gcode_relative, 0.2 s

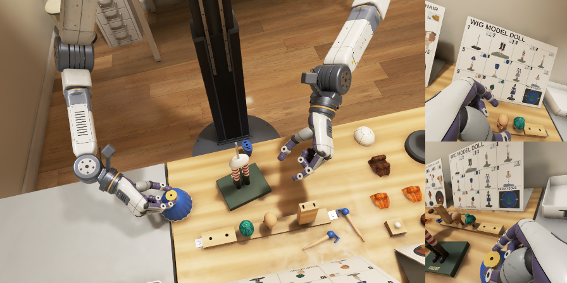R 461 -231 79, -13 80 -59, 99 16 0, 15, tips 15 25 124, 15 66 125, 6 44 70, -10 40 61, -21 40 55. L 505 83 182, 21 -79 -57, -97 -26 0, 29, tips 15 -16 124, 15 -77 126, 7 -43 74, -10 -40 66, -22 -39 59. Base. Camera 855 -56 861, -57 -3 -82, 16 97 -15

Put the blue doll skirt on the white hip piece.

T1 G91 G1 X-0.1 Y0.1 Z11.1 A0.0 B0.0 C0.0 S0.1
T1 M100 (middle) 0.0 0.1 -1.9
T1 M100 (ring) 0.1 -0.1 -2.7
